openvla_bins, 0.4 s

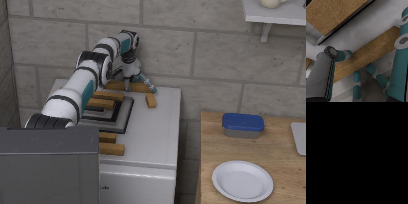R -102 -77 2166, -2 65 76, 11 -76 64, 44, tips 0 -30 147, 113 -37 129, 18 24 147, -18 24 147, -112 -37 129. Base. Camera 2016, 5 -83 -55

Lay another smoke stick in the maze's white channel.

128 128 128 128 128 128 42 128 137 128 128 128 128 123 121 128 134 121 128 128 128 128 128 128 128
